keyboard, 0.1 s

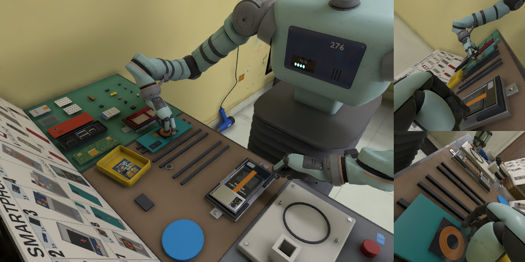R -93 518 619, 1 100 0, 57 0 -82, 36, tips 12 6 94, 12 72 95, 6 37 62. L 201 481 402, -40 90 19, 85 44 -29, 0, tips 18 -37 67, 14 -40 104, 5 -37 62. Base. Camera 537, 0 64 77, 100 -1 0

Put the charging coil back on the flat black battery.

R> f2 x1
